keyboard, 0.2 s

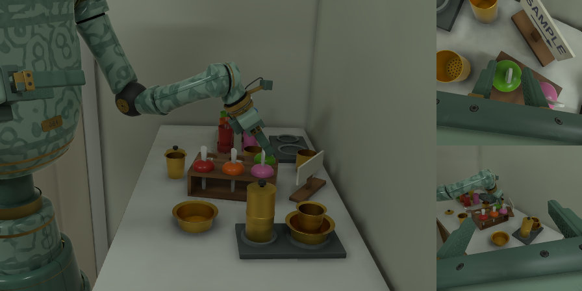R -234 158 660, 75 7 66, 64 -35 -69, 110. L 129 397 1051, 55 83 10, 17 1 -99, 38. Base. Camera 1326, 1 35 94, 100 -2 0

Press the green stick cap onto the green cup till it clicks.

L> x38
